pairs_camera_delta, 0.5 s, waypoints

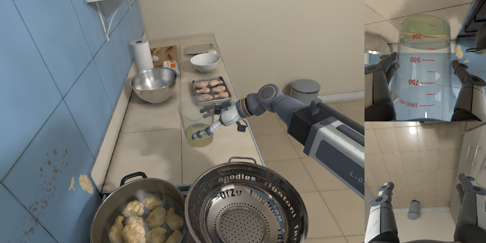R 787 -155 859, 12 79 60, -99 11 6, 126, tips 0 -75 146, 12 74 147, -12 74 147. L 64 7 792, -77 29 56, -30 61 -73, 108, tips 0 63 146, 12 -61 147, -12 -63 147. Camera 676, -12 -79 -61

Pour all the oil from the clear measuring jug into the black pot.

R: position x=+0 y=+0 z=+0 rotation rx=+0.1 ry=+0.0 rz=+0.0 | L: position x=-1 y=-2 z=-3 rotation rx=+0.1 ry=-0.1 rz=+0.1 grip=-14 thumb thumb_x=+0 thumb_y=-41 thumb_z=-2 index index_x=+0 index_y=+32 index_z=+0 middle middle_x=+0 middle_y=+34 middle_z=+0
